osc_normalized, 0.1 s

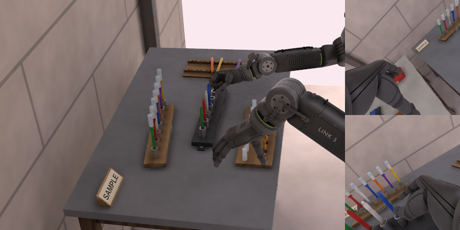R 540 -199 895, 41 86 -30, 90 -43 -1, 10, tips 12 24 105, 13 55 105, 6 38 61, -8 34 55, -18 32 49. L 363 437 1117, 0 0 -100, -100 0 0, 81, tips 13 10 103, 18 -89 104, 3 -90 105, -11 -90 102, -24 -88 86. Base. Camera 217 1435 1929, 23 -80 -56, -97 -22 -9

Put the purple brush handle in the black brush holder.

[0.003, -0.065, 0.004, -0.110, 0.017, 0.030, 0.77, 0.000, 0.000, 0.000, 0.000, 0.000, 0.000, 0.000, 0.000, 0.000, 0.000, 0.000, 0.000, 0.000, 0.000, 0.000, 0.000, 0.000, 0.000, 0.000, 0.000, 0.000, -1.00, 0.000, 0.000, 0.000, 0.000, 0.000, 0.000, 0.000, 0.000, 0.000, 0.000, 0.000, 0.000, 0.000, 0.000, 0.000, 0.000, 0.000, 0.000]
